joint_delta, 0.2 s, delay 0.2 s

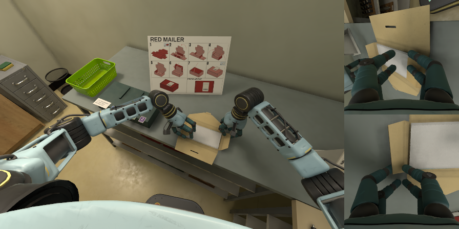R joints 37 33 -45 96 48 -101 -35, 474 -186 829, 0 0 -100, 24 97 0, 12, tips 19 -19 131, 19 8 131, -19 9 131, -19 -8 131. L joints 44 30 -64 90 85 -66 -61, 430 -9 833, -15 -63 -77, 19 74 -64, 24, tips 19 20 131, 19 -20 131, -19 -20 131, -19 20 131. Torso joints 706. Base. Head 10 54. Camera 124 12 1396, 57 11 -81, 18 -98 0

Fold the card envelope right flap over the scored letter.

R578408388392405395533488t500513495i500482491m500482490r500518490 L499498498494500498499501i500500500m500500500r500518502
